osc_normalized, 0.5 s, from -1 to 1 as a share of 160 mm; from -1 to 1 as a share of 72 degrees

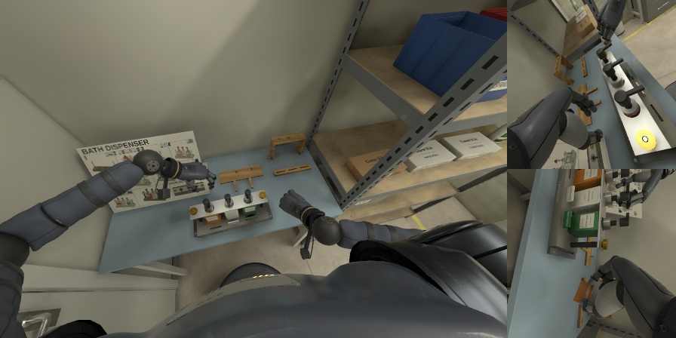R 355 -227 114, 52 -41 -75, 64 77 2, 18, tips 15 23 124, 15 66 126, 7 44 67, -10 41 60, -22 40 54. L 471 95 158, 0 0 -100, -18 98 0, 34, tips 15 -22 125, 23 -71 126, 6 -71 125, -10 -40 66, -22 -39 60. Base. Camera 120 -17 730, 56 -13 -82, -23 -97 0

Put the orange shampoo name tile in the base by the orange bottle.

[-0.125, 0.153, 0.001, -0.091, -0.216, 0.380, 0.95, 0.006, 0.012, 0.000, 0.004, -0.019, -0.003, 0.000, 0.000, -0.007, 0.001, 0.006, -0.005, 0.000, 0.000, 0.000, 0.000, 0.000, 0.000, 0.000, 0.000, 0.000, 0.30, 0.000, 0.000, 0.000, 0.000, 0.000, 0.000, 0.000, 0.000, 0.000, 0.000, 0.000, 0.000, 0.000, 0.000, 0.000, 0.000, 0.000, 0.000]
